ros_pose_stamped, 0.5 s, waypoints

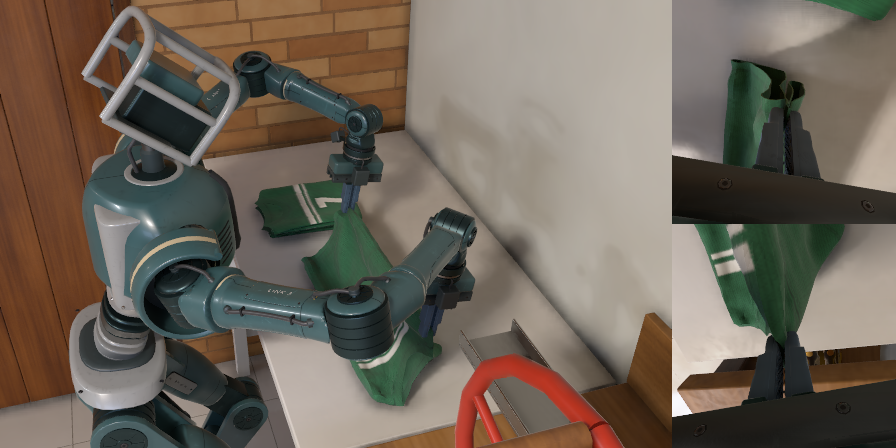R 449 -257 942, -15 0 -99, 99 2 -15, 4. L 437 173 940, -17 0 -99, 99 2 -17, 4. Base. Camera -5 -1207 1863, 24 80 -56, 96 -29 -1
right_pose: {position: {x: 0.4492, y: -0.2574, z: 0.9421}, orientation: {x: -0.698, y: -0.712, z: 0.055, w: 0.054}}
right_gripper: {position: 0.0043}
left_pose: {position: {x: 0.4368, y: 0.1734, z: 0.9403}, orientation: {x: -0.699, y: -0.710, z: 0.059, w: 0.062}}
left_gripper: {position: 0.0040}
base: {forward: 0.0000, left: 0.0000, turn_left: 0.000}

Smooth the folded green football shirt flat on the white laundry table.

right_pose: {position: {x: 0.4135, y: -0.2589, z: 0.9656}, orientation: {x: -0.696, y: -0.711, z: 0.071, w: 0.072}}
right_gripper: {position: 0.0056}
left_pose: {position: {x: 0.4009, y: 0.1723, z: 0.9640}, orientation: {x: -0.697, y: -0.708, z: 0.075, w: 0.078}}
left_gripper: {position: 0.0052}
base: {forward: -0.0001, left: 0.0000, turn_left: 0.000}
